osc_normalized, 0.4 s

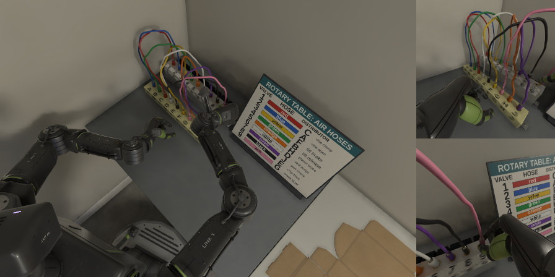R 722 -97 131, 56 36 -75, 56 -83 2, 1, tips 16 35 124, 16 58 126, 7 45 62, -10 43 56, -22 42 51. L 536 46 119, 50 -45 -74, -68 -74 0, 13, tips 15 -27 125, 15 -67 125, 7 -43 74, -10 -40 66, -21 -39 59. Base. Camera 189 -277 1034, 38 18 -91, 45 -89 1

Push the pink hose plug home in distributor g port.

[0.041, 0.039, -0.040, -0.024, -0.007, 0.002, 1.00, 0.000, 0.000, 0.000, 0.000, 0.000, 0.000, 0.000, 0.000, 0.000, 0.000, 0.000, 0.000, 0.000, 0.000, 0.000, 0.001, 0.002, -0.001, 0.000, 0.000, 0.000, 0.72, 0.000, 0.000, 0.000, 0.000, 0.000, 0.000, 0.000, 0.000, 0.000, 0.000, 0.000, 0.000, 0.000, 0.000, 0.000, 0.000, 0.000, 0.000]
